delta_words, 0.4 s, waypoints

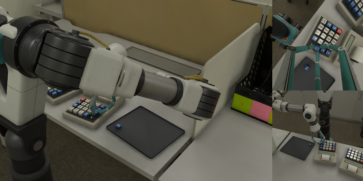R -153 767 1019, -27 95 17, 51 -1 86, 20, tips 0 -16 199, 15 8 199, -14 8 199. Camera 821, 1 55 84, 100 -1 0

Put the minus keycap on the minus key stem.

R left 2 down 6 away 1 tipaway 0 close 15t500502500i496498499m503499499
